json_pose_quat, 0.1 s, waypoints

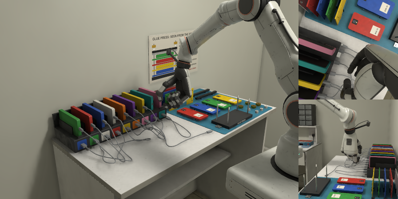R 703 46 114, 10 79 -61, -5 -61 -79, 7, tips 24 46 154, 25 87 157, 9 62 104, -14 57 94, -30 55 85. Base. Camera -288 748 572, 79 -51 -34, -55 -84 -2
{"arm": {"position": [0.703, 0.046, 0.114], "rotation": [0.442, -0.895, 0.044, -0.034], "gripper": 0.007, "thumb": [0.024, 0.046, 0.154], "index": [0.025, 0.087, 0.157], "middle": [0.009, 0.062, 0.104], "ring": [-0.014, 0.057, 0.094], "little": [-0.030, 0.055, 0.085]}, "base": [0.000, 0.000, 0.000]}

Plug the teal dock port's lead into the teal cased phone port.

{"arm": {"position": [0.679, 0.024, 0.100], "rotation": [0.334, -0.941, 0.040, -0.027], "gripper": 0.008, "thumb": [0.023, 0.046, 0.153], "middle": [0.009, 0.062, 0.106], "little": [-0.029, 0.055, 0.085]}}
